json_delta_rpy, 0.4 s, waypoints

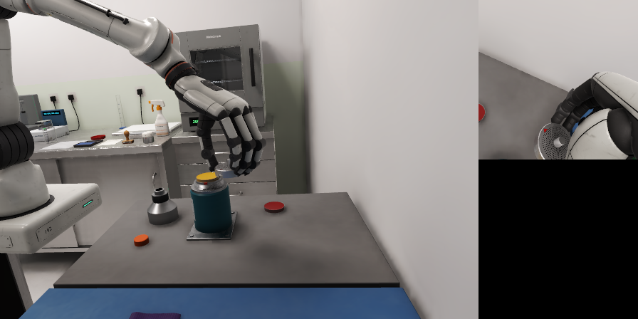R 676 -39 176, 2 -1 -100, 97 -23 2, 61, tips 21 24 177, 30 106 178, 5 107 178, -17 100 173, -39 103 155. Base. Camera 823 -668 370, -19 94 -28, 98 18 -8

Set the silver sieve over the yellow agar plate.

{"arm": {"position": {"x": -43.0, "y": 28.0, "z": 0.2}, "rotation": {"roll": 0.9, "pitch": 0.4, "yaw": 19.4}, "grip": 0.34, "thumb": {"thumb_x": 0.2, "thumb_y": 8.4, "thumb_z": -0.8}, "index": {"index_x": -0.3, "index_y": -5.0, "index_z": -0.5}, "middle": {"middle_x": 0.2, "middle_y": -3.4, "middle_z": -0.5}, "ring": {"ring_x": 0.0, "ring_y": 0.5, "ring_z": 0.0}, "little": {"little_x": 0.1, "little_y": 0.2, "little_z": 0.0}}, "base": {"forward": -0.1, "left": 0.0, "turn_left": 0.0}}
